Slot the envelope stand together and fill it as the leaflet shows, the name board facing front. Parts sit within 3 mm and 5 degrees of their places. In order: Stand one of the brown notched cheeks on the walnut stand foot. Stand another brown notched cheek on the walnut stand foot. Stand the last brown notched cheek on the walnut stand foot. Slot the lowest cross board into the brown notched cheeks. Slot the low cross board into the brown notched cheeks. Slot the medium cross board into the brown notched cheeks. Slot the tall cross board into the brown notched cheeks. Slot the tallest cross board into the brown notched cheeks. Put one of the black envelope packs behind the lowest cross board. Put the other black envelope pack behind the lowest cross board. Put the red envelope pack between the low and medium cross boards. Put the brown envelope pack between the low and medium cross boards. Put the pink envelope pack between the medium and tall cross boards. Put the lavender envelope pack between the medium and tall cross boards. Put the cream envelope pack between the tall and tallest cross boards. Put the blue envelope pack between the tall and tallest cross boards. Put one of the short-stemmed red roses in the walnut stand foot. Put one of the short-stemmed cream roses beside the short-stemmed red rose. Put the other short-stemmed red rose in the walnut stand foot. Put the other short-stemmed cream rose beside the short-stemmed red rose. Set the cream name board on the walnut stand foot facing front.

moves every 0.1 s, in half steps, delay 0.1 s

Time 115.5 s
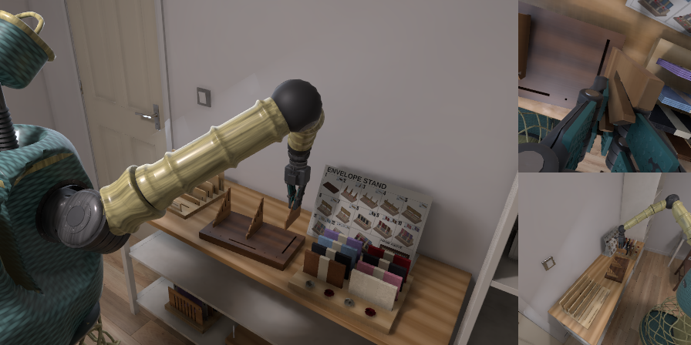C527 R539687558500600495586498450006e522563461

R498568501
R498564501
R498548501
R497530499
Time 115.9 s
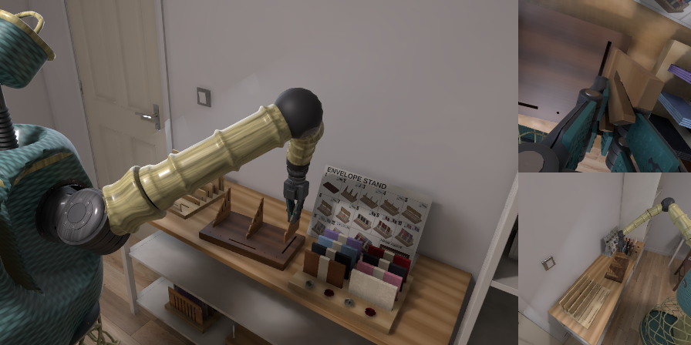C527 R539701558500600495586497450006e524570468

R497512499
hold
R498498501
hold
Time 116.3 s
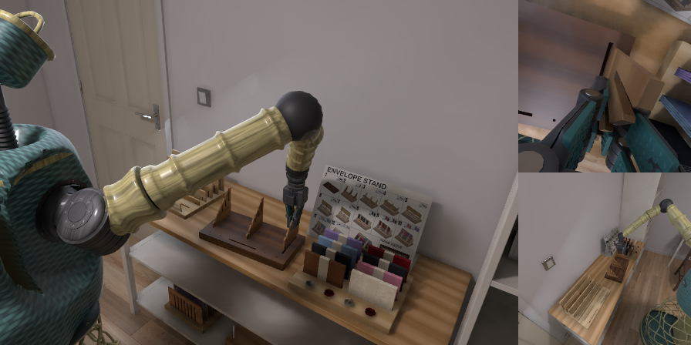C527 R539706558500600495586497450006e524571469

R498500501
R495506503
R493514504
R495518503
R496516502
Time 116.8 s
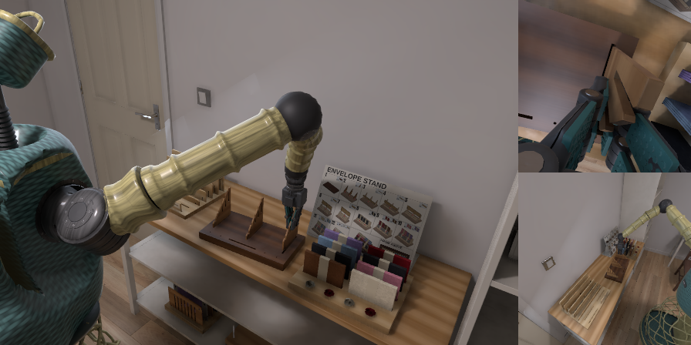C527 R538708558500600495586497450006e524572471

R498510501
R500508500
R501506502
R499506503
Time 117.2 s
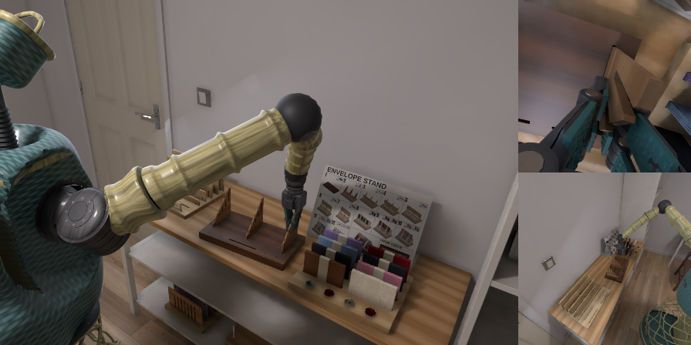C527 R538711558500600495586497450006e524573472

R499504503
R501504502
R500502500502500499500
R497502499504500498500
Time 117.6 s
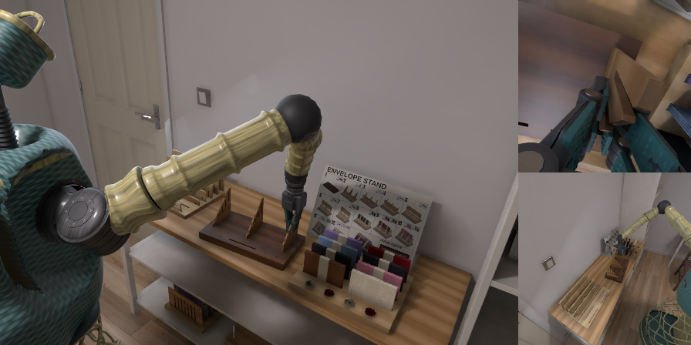C527 R538712559500600495586498450006e524574473

R496502497505500497500
R498500496505500497500
hold
hold
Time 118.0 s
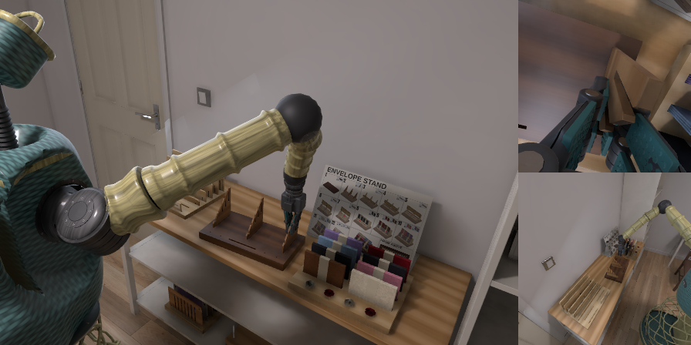C527 R538712558502600499586498450006e524574472

R498500501
hold
R497502499
R499508498
R500514500
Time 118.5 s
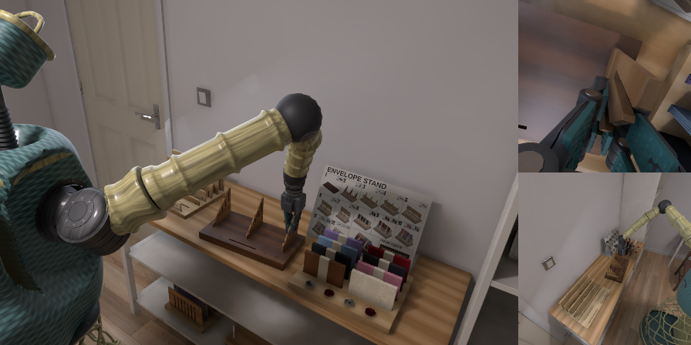C527 R538712558502600499586498450006e524573472

R498516501
R498514501
hold
Re504506498
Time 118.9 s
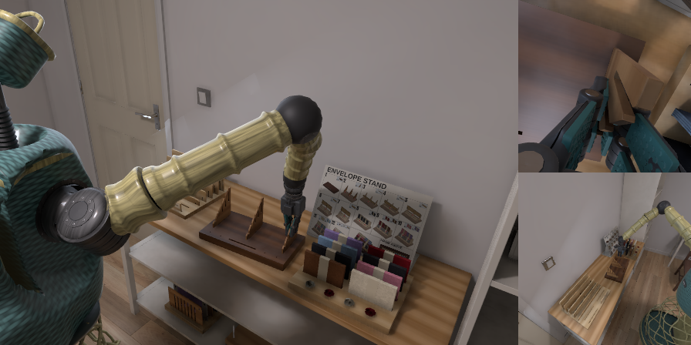C527 R538716558502600499586498450006e525575473

hold
hold
R499502498500500500510
hold
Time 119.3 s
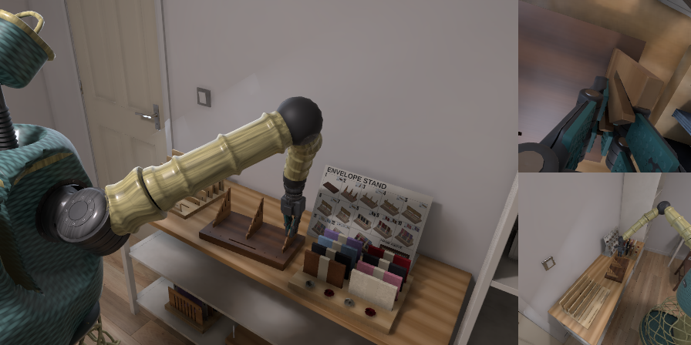C527 R538716558502600499586498449006e525576473

hold
R498498501
hold
R498498501
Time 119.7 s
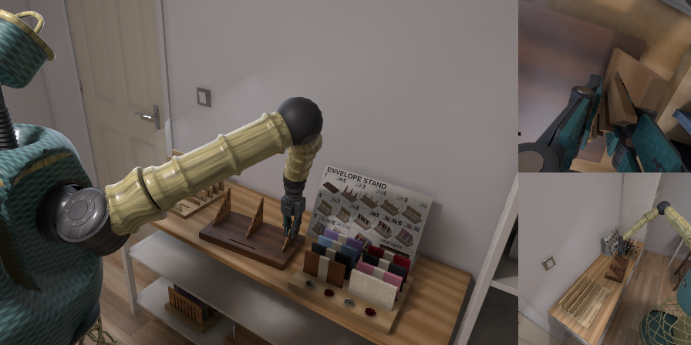C527 R538716558502600499586498449016e525576473

hold
hold
R500482500
R500460500
R497430499
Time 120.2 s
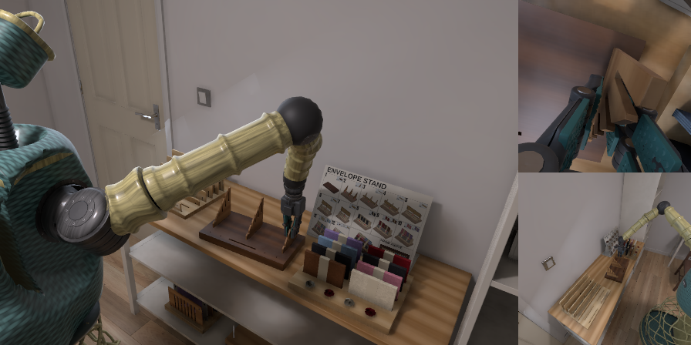C527 R538715558502600499586498449016e525575472

R497406499
R498392501e488454457
R498390501e486456458
R490392508497504499500e480454468
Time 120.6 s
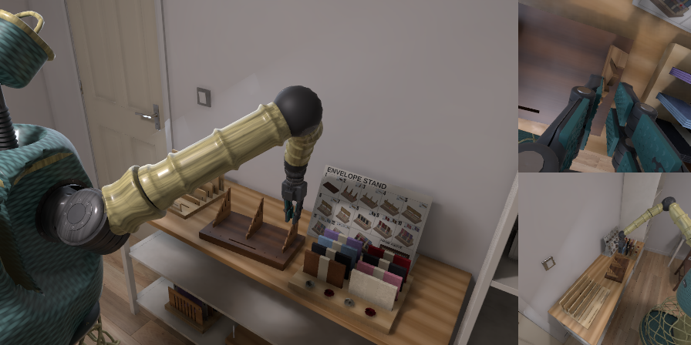C527 R538697558502600499586498450016e523566464

R477400517497508499500
R451430536500516500500
R427462554500524500500
R414488563498528501500
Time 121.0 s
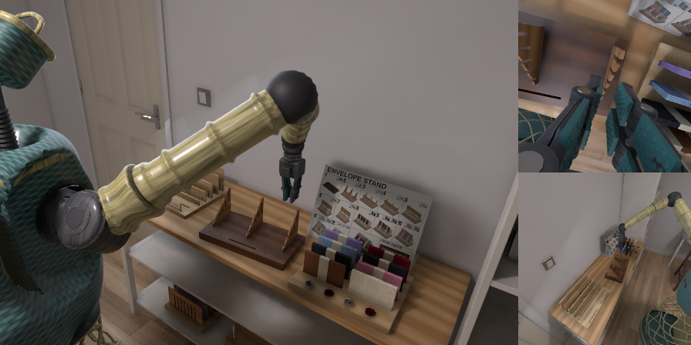C527 R533677562502600499583498444016e518557461

R410502565498530501500
R409508563501532502500
R409508563503530501503
R412508564503530501500e454488575
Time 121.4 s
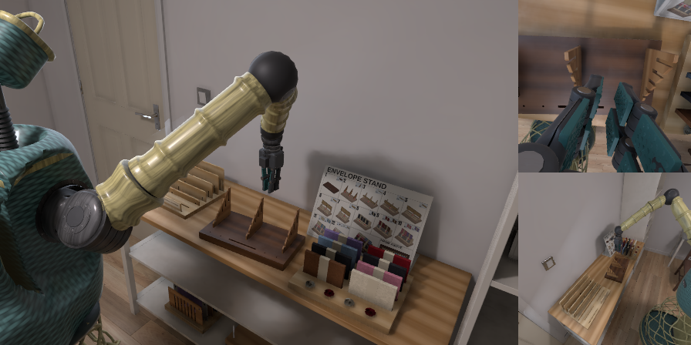C527 R514677575502600498568497427016e508550478

R410508565501530502500e453492576
R410508565501530502500e445492575
R412508564502532499500e440492574
R411508562502530499500e439496572
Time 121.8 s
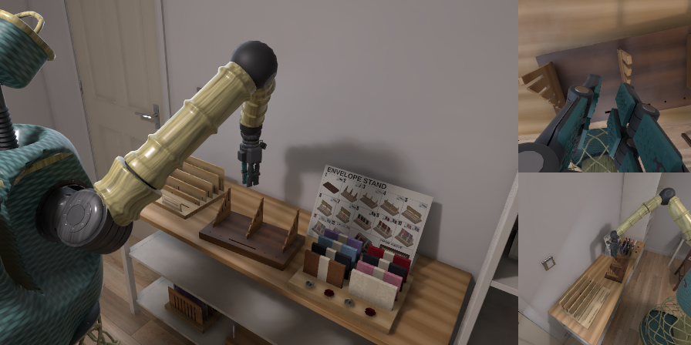C527 R496678589501600498550498414019e496548496

R411508562501530502500e438496570
R411508562501530502500e435500570
R412508564503530501500
R412508564503530501500
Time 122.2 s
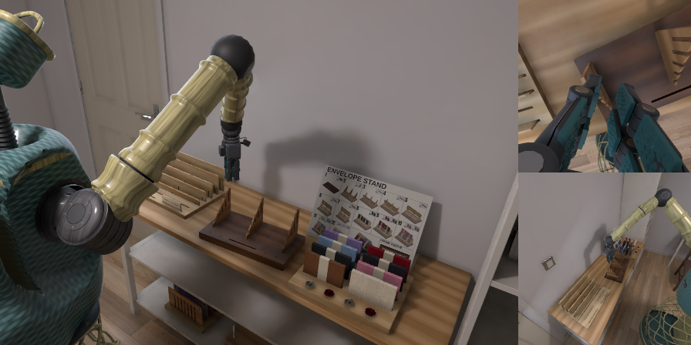C527 R477680603501600498529498404019e482547511

R411508562501530502500
R411510562501530502500
R412508564502532499503
R411508562502530499500
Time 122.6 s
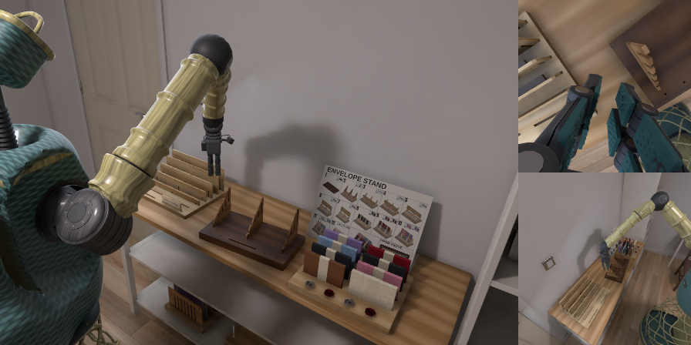C527 R458682617500600498507498400019e467549525

R409508563503530501500
R412508564501530502500
R414508563501530502500
R412510564503530501500
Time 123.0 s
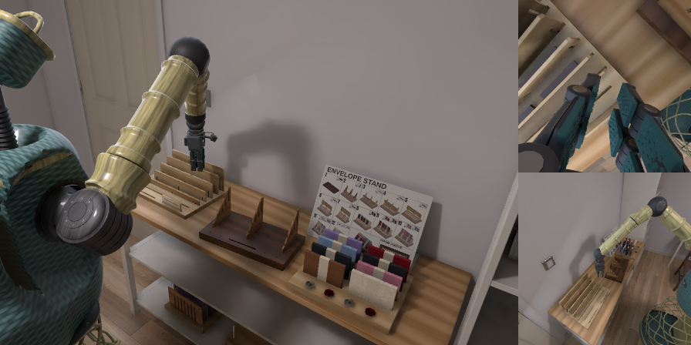C527 R439684631500600499483499401022e450553537

R411508562502530499500
R411508562502530499500
R412510564503530501500
R412512564503530501500e443552538
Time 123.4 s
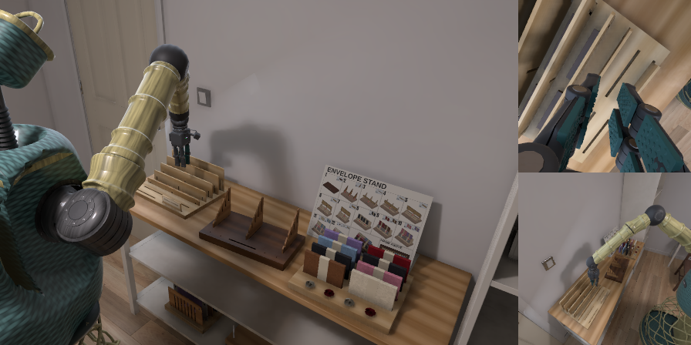C527 R420686645500600499462499408022e433561547

R415518560501530502500e471566539
R429538550501524502500e497578536
R449562537503518501500e503582535
R472580520502510499500e499572528
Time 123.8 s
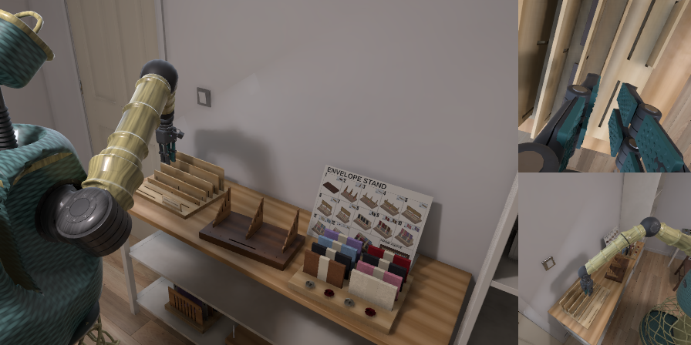C527 R402690658500600499443499418022e425575556

R489586508e508568523
R497584499503500501500e519562519
R502578499e515554515
R502556499
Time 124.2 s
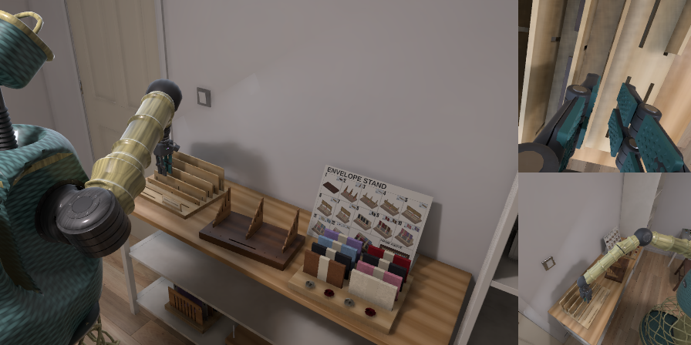C527 R398708661500600499439500421022e427591561

R499536498500500500500
R499514498
hold
hold
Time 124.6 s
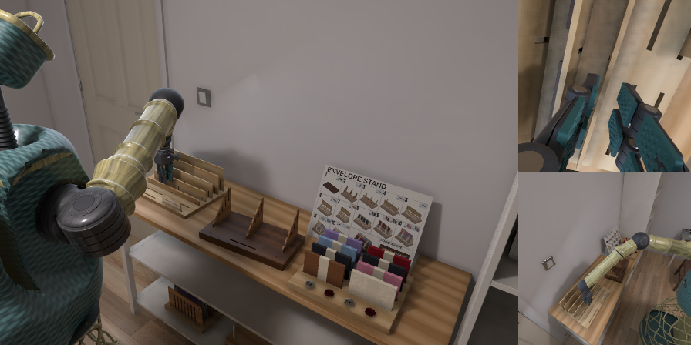C527 R398717660500600500439500421022e427597563

hold
R500514500
R502530499
R502544499
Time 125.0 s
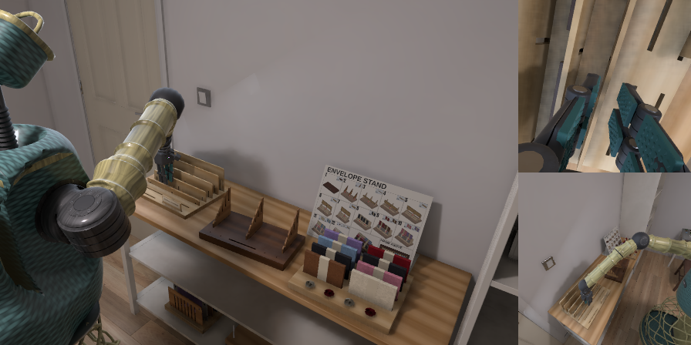C527 R399717661500600500439500421022e427597563

R503548501
R502542499
R502526499
R500512500
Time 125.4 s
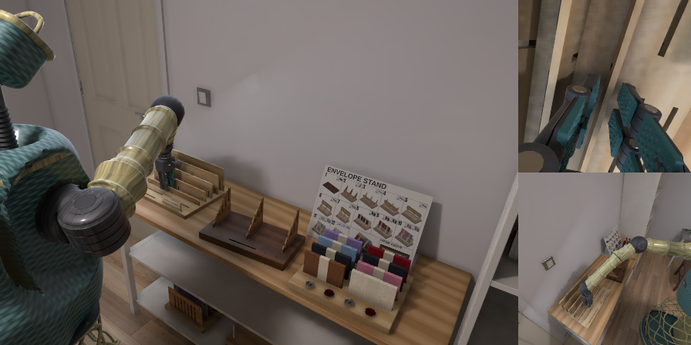C527 R399727661500600500439499421022e426604564

R500502500
hold
R500498500500500500478
hold
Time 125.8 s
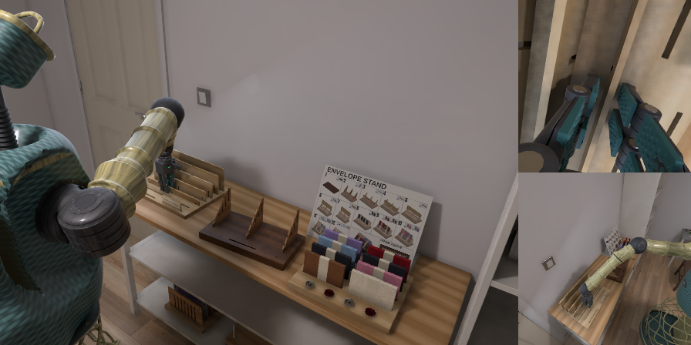C527 R399729660500600500439500421022e426605564

hold
hold
R500498500
R500490500
